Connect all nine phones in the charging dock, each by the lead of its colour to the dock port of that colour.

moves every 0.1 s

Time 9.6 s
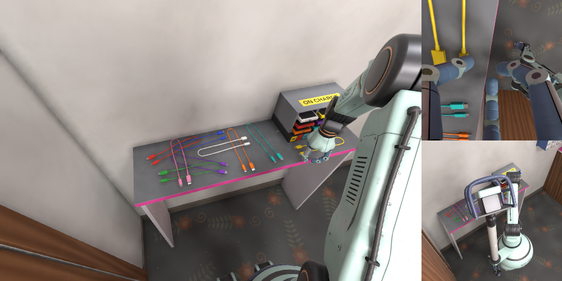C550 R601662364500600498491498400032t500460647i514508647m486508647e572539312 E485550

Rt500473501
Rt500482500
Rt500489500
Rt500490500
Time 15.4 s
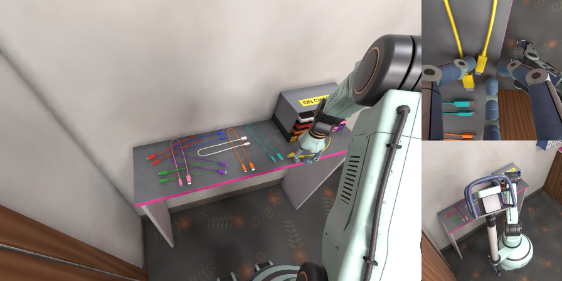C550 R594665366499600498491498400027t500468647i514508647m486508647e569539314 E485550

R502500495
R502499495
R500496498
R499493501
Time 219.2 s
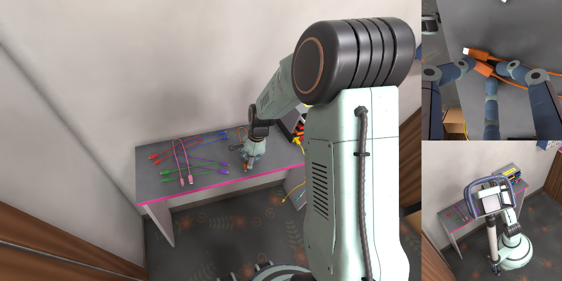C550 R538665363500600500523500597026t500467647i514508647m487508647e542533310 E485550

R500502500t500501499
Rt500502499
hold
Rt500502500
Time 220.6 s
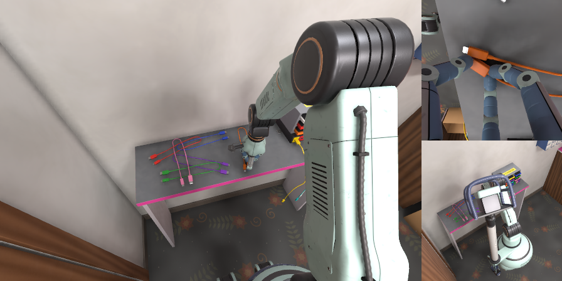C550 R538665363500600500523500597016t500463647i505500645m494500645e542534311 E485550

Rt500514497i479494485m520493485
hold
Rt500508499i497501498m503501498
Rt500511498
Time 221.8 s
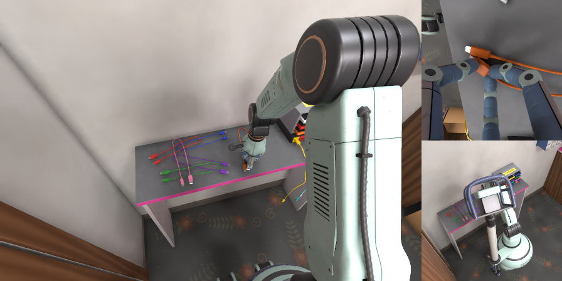C550 R538663362500600500523500597010t500471645i506500643m495500643e542533309 E485550

hold
Rt500496503i496503500m503503500
Rt500497505m503503500
Rt500498505i496503500
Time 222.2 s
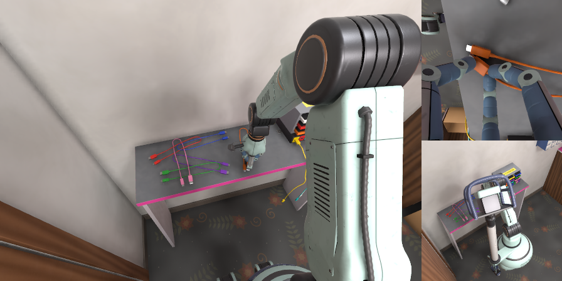C550 R538663362500600500523500597014t500467647i506501644m495501644e542532309 E485550

Ri493502497m506502497
Rt500502500i490502496m509501496
Rt500503497i487501494m512500494
Rt500500496i489499495m511499494
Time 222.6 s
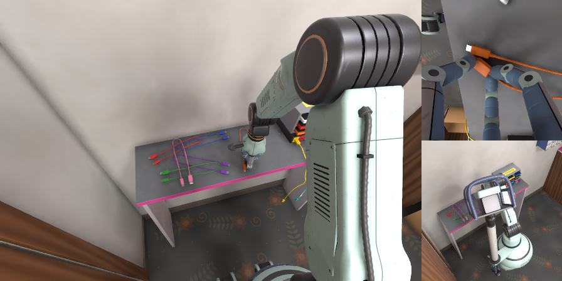C550 R538663362500600500523500597014t500468649i505503645m494504645e542532309 E485550

R500500501500501500500t500496496i494498497m506498497
Rt500499497i496498497m504498497
R500500500t500501500i497498498m504498498
Ri494498496m506497496
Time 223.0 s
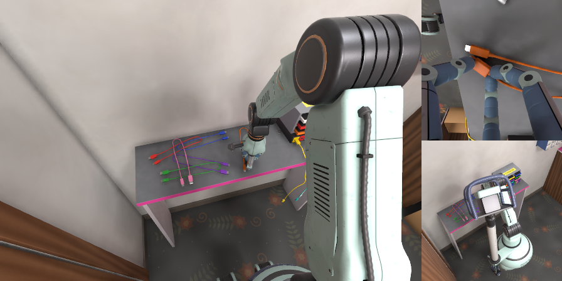C550 R538663362500600500524500597014t500467645i506502644m494502644e542532309 E485550

R500500500t500501502i491497495m509497495
R500500500i489497493m512497493
Rt500501501i486497492m515497492
Rt500503500i493499497m508499496
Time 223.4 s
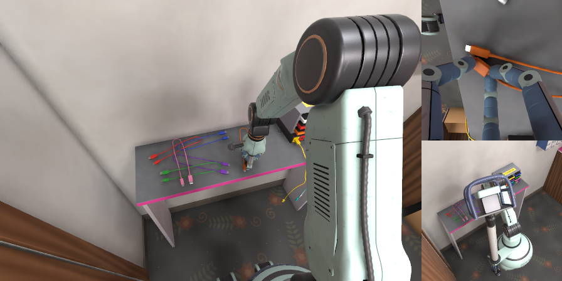C550 R538663362500600500524500597013t500467647i505501644m495501644e542532309 E485550

Rt500504499i495500498m505500498
Rt500504499i496500499m504500499
Rt500503498i495500498m505500498
Rt500501499i492499496m508499496
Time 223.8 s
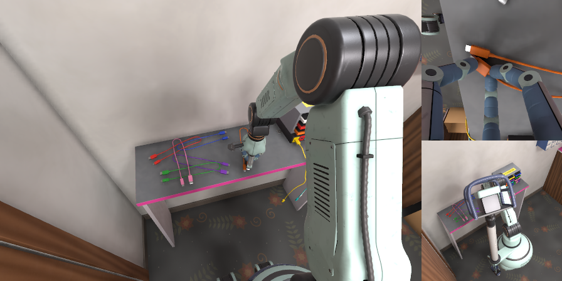C550 R538663362500600500524500597011t500471646i506502645m494502645e542532309 E485550

Rt500511501i489498494m510498494
Rt500507504i486498492m513497492
Rt500508503i490498495m510498494
Rt500508502i495498497m506498497
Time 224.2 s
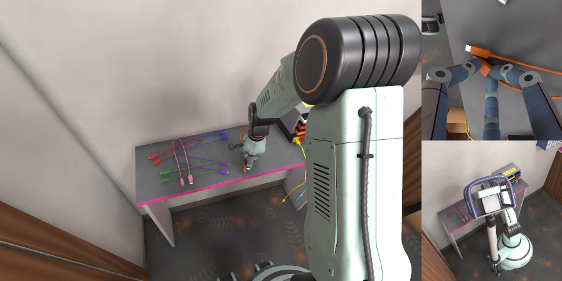C550 R538663362500600500524500597009t500476650i505503645m494503645e542532309 E485550

Rt500509502i496498498m504498498
Rt500512500i496497497
Rt500519495i492495494m507494494
Rt500526488i490492492m510491492
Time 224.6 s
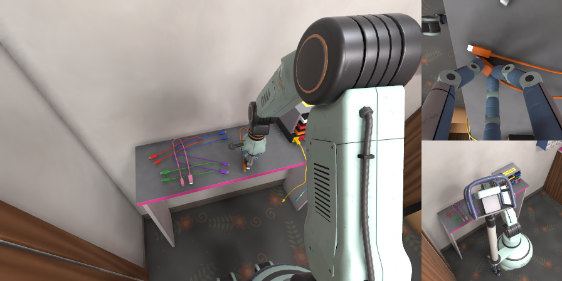C550 R538662362500600499524501597008t500480652i506506646m494506646e542532309 E485550

Rt500526488i488488490m511488490
Rt500525488i489486490m510485490
Rt500526487i491483490m509482490
hold
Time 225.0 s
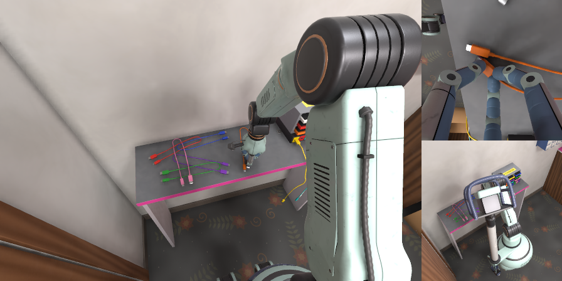C550 R538662362500600500524500597008t500482652i505507645m494507645e542532309 E485550

hold
R500501499
R500500499
R500498498
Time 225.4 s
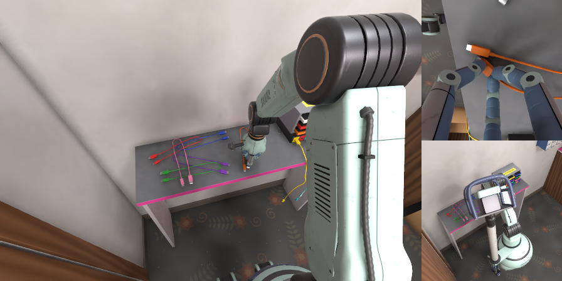C550 R538662362500600500524500597005t500483651i505505645m494505645e542532308 E485550

R500498498
R499498499
R499498499t500505497
R500498499t500508494m507488494
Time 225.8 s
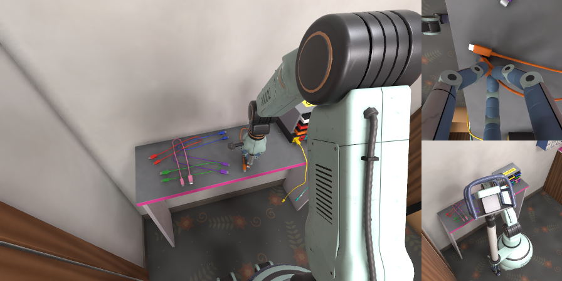C550 R538661361500600500524500597003t500485650i506504645m494505645e542531307 E485550

Rt500509493
Rt500516491m507491494
Rt500524487
R500499500t500525487i490489491
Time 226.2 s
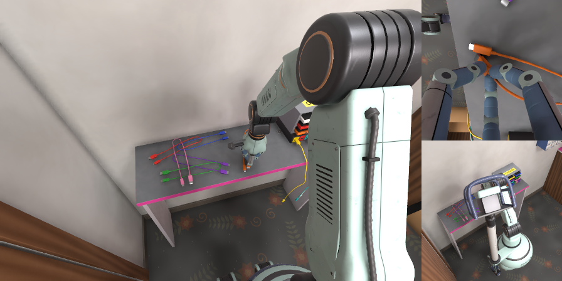C550 R538660361500600500524500597003t500484648i506502644m494502645e542531307 E485550

R500494500
R500490500
R500492500
hold
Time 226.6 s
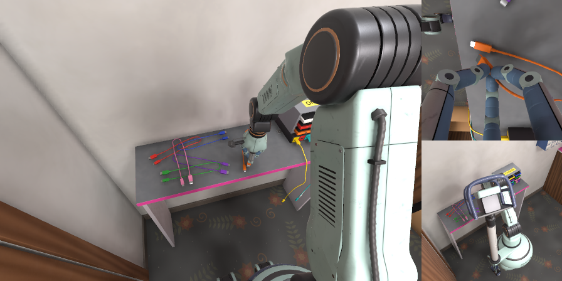C550 R538657361500600500524500597001t500488646i505504645m494504645e542529305 E485550

hold
hold
R500487500
R500472500
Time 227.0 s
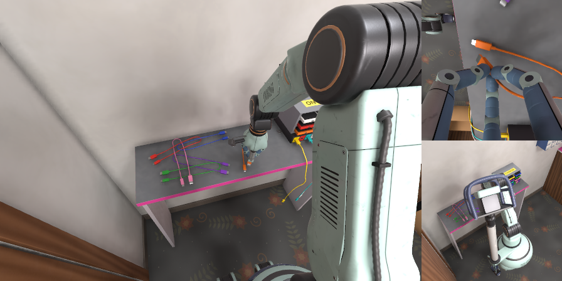C550 R538653361500600500524500597001t500489646i505504645m494504645e542528304 E485550

R500461500
R500456501
R500453501
R500453501
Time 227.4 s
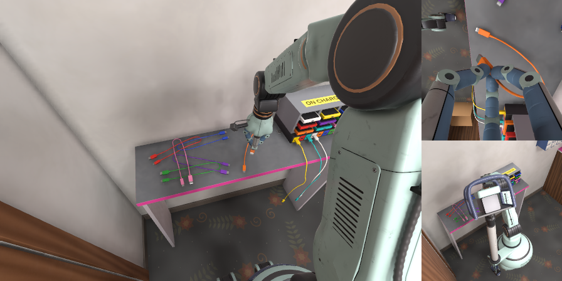C550 R538634361500600501524499597001t500489646i505504645m494504645e543521293 E485550

R500453501
R500453500
R500453500
R500453501
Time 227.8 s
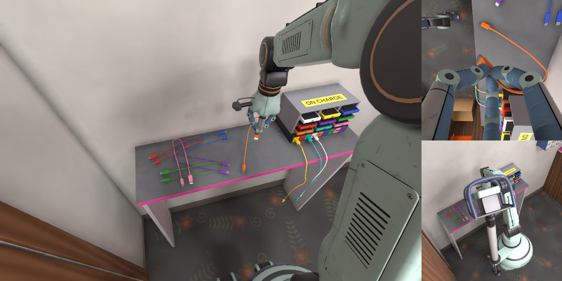C550 R538613361500600501524499597001t500489646i505504645m494504645e544516283 E485550

R500453501
R500453501
R500453501
R500453501
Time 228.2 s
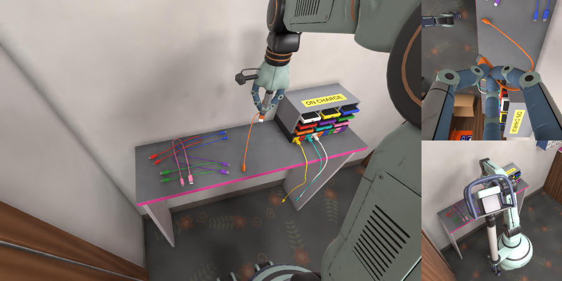C550 R538592361500600501524499597001t500489646i505504645m494504645e545513277 E485550

R500454501
R499453501
R499453501
R500453501
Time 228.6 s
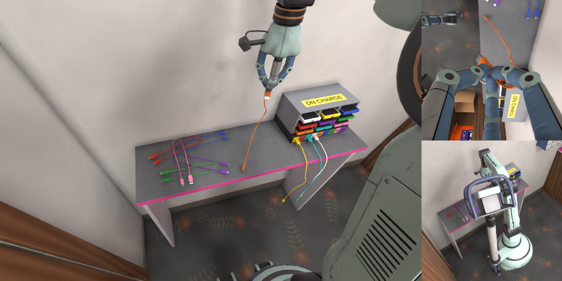C550 R538571361500600501524499597001t500489646i505504645m494504645e545512275 E485550

R500453501
R500455501
R500459501
R500466501
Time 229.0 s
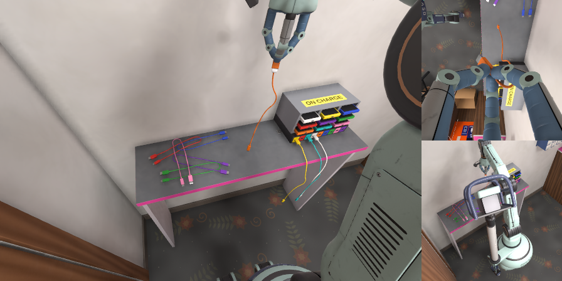C550 R538551361500600501524499597001t500489646i505504645m494504645e545513278 E485550

R500482501
hold
hold
hold
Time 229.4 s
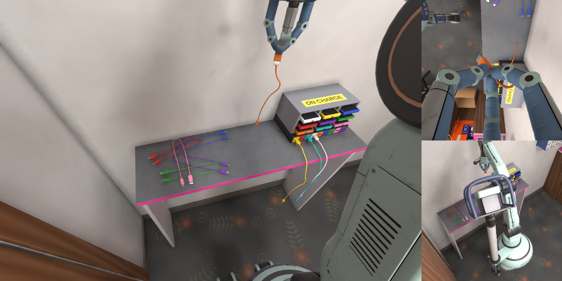C550 R538549361500600500524500597001t500489646i505504645m494504645e545514280 E485550

hold
hold
hold
hold
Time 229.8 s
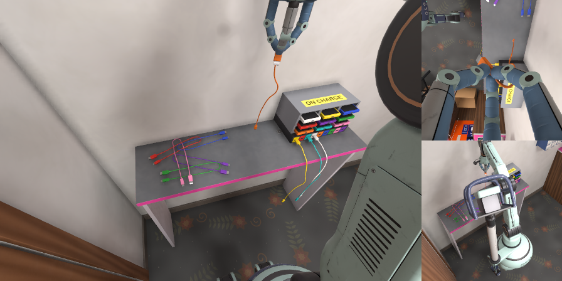C550 R538549361500600500524500597001t500489646i505504645m494504645e545514280 E485550

hold
hold
hold
hold
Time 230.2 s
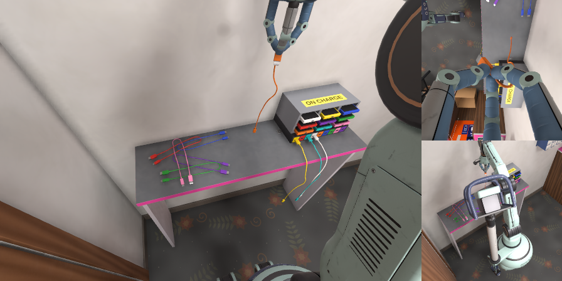C550 R538549361500600500524500597001t500489646i505504645m494504645e545514280 E485550

R509494502503503501500
R520488504505507502500
R534489504505512504500
R547494504506516505500
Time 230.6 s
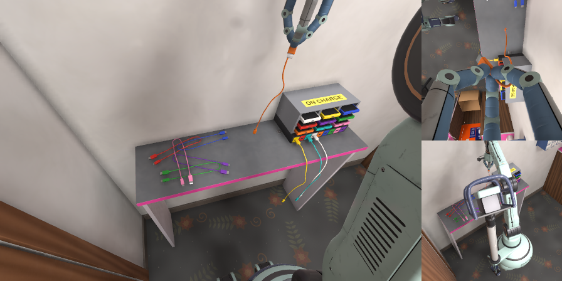C550 R549545363496600507537495593001t500489646i505504645m494504645e547514279 E485550

R556497501506520506500
R560498496506522506500
R562499493507523507500
R561499492508524507500
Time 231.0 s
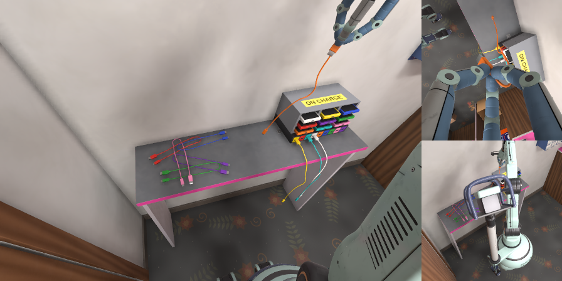C550 R574544362489598519566492575001t500489646i505504645m494504645e552512274 E485550

R560499491509524507500
R561501490509525507500
R561503490510525508500
R560504491510524509500
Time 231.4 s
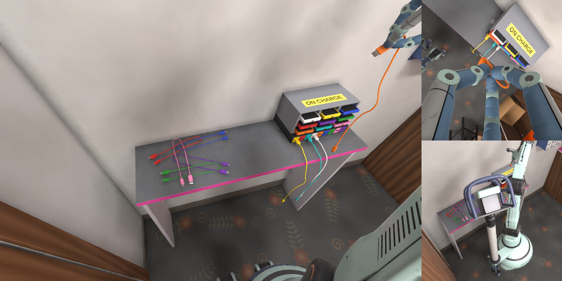C550 R601545358487592537589494545001t500489646i505504645m494504645e556511271 E485550

R559507490510524509500
R558512490510524510500
R555520491510523512500
R550530492509522514500
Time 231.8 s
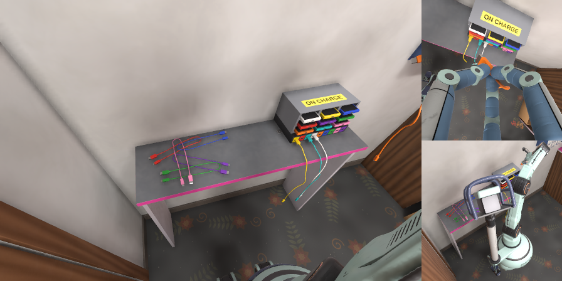C550 R626551355487583555599508511001t500489646i505504645m494504645e563512271 E485550

R538543493507521517500
R526553495505520519500
R514558497504519521500
R506560498503519522500
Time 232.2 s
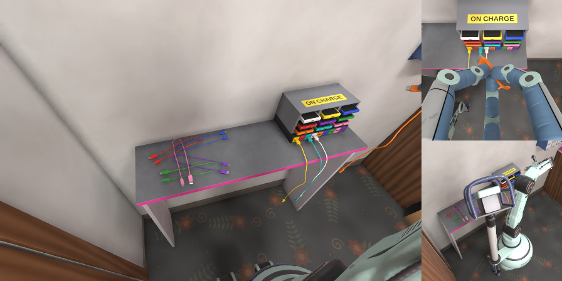C550 R636574354481573566591538484001t500489646i505504645m494504645e572514272 E485550

R501561499502519521500
R499561499501519520500
R498561500499519520500
R499561501498518519500
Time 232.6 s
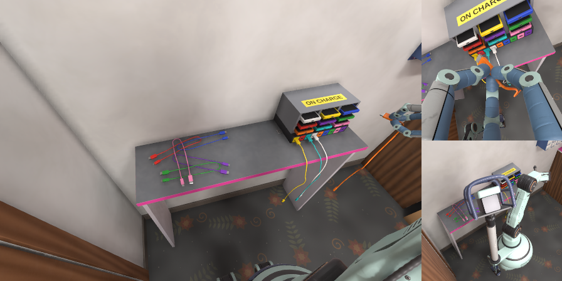C550 R636601354479566572567563461001t500489646i505504645m494504645e579518276 E485550

R499561503497517518500
R498560504497517516500
R497559505496516515500
R497559507495514514500
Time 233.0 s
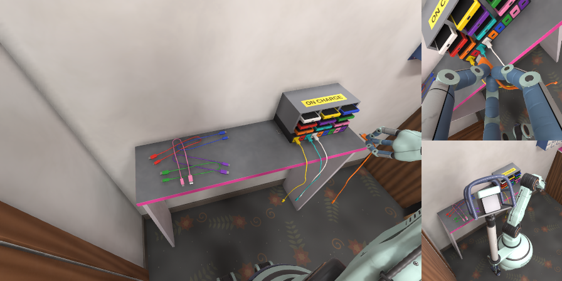C550 R635627356480565574538574445001t500489646i505504645m494504645e590525283 E485550

R496558512494512511500
R495557519495511509500
R492551529496508507500
R490544537497504505500
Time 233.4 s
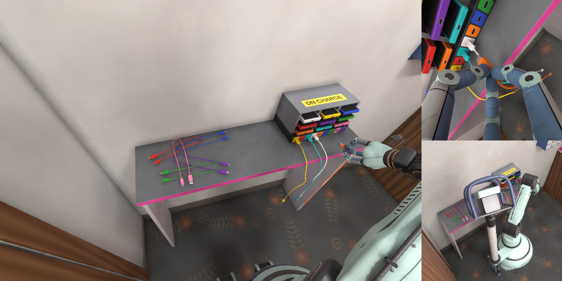C550 R633651366481567572519574436001t500489646i505504645m494504645e599538294 E485550

R490533540
R490524539
R491516534
R493509526501500500500
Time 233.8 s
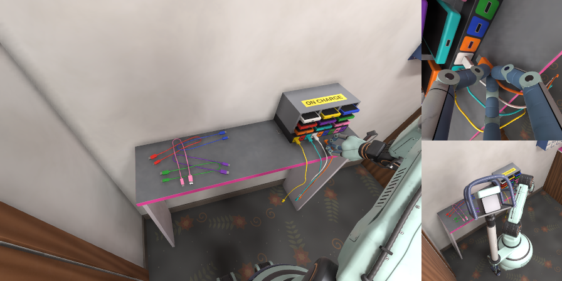C550 R628661382480567571518574435001t500489646i505504645m494504645e600549305 E485550

R497503515
R499500505
hold
hold
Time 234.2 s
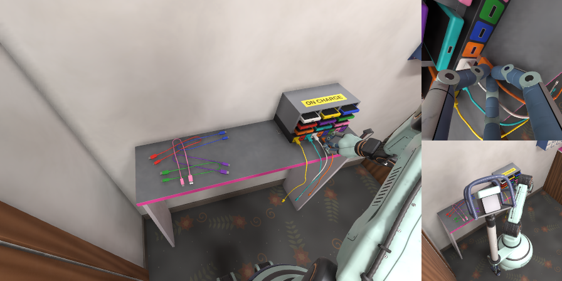C550 R628662385480567572518574436001t500489646i505504645m494504645e599551308 E485550

hold
hold
hold
hold
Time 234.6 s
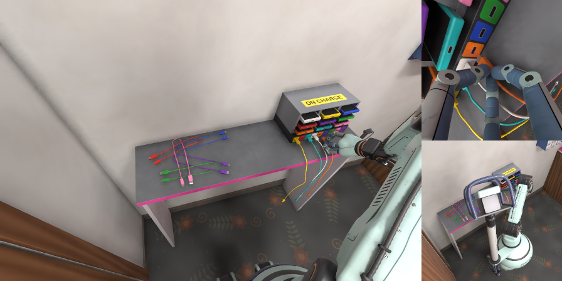C550 R628662384480567572518574436001t500489646i505504645m494504645e599551307 E485550

hold
hold
hold
hold
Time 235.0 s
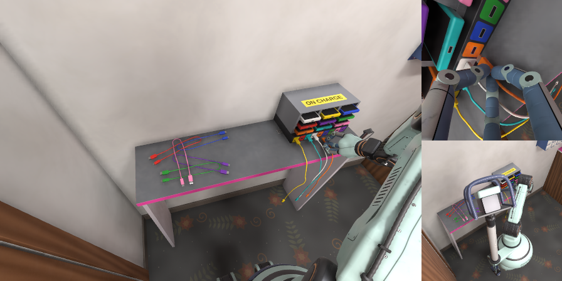C550 R628662384480567572518574436001t500489646i505504645m494504645e599551307 E485550

hold
hold
hold
hold
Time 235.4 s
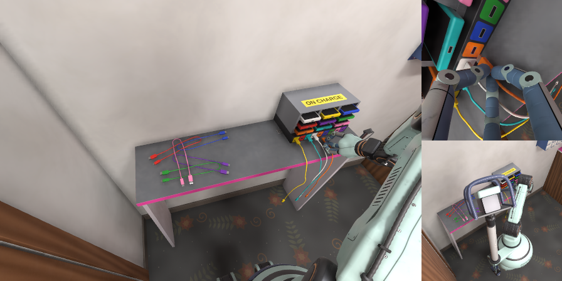C550 R628662384480567572518574436001t500489646i505504645m494504645e599551307 E485550

hold
hold
hold
hold
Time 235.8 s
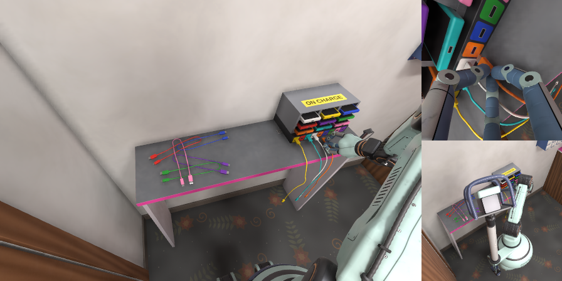C550 R628662384480567572518574436001t500489646i505504645m494504645e599551307 E485550

hold
R499500504500501499500
R499500507500501498500
R499500508
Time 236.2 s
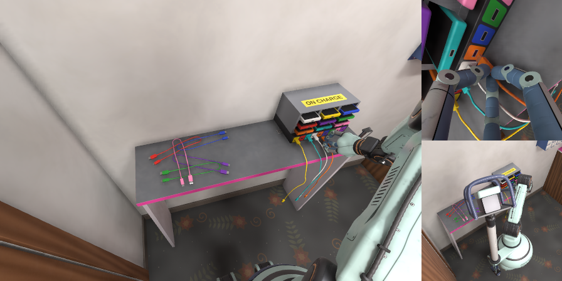C550 R628662386482567572518574435001t500489646i505504645m494504645e598551308 E485550

R499500506
R498500504
R499500504
R499500504
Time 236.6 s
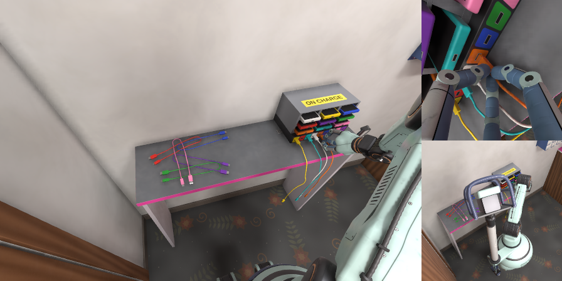C550 R627662388482567572518574435001t500489646i505504645m494504645e598551309 E485550

R499500503
R499500503t500500502
R499501504t500498504
Rm506490494
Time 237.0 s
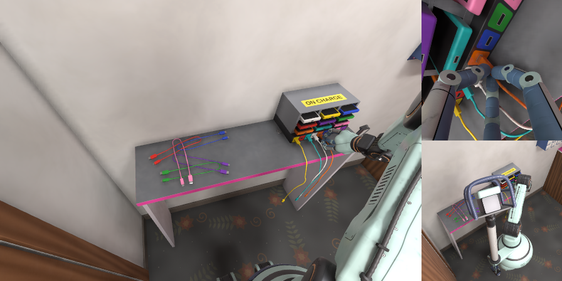C550 R627662389482567572518574435001t500489647i506505645m494505646e598552310 E485550

Rt500499503
Rt500500502i492488492
Rt500501501
hold
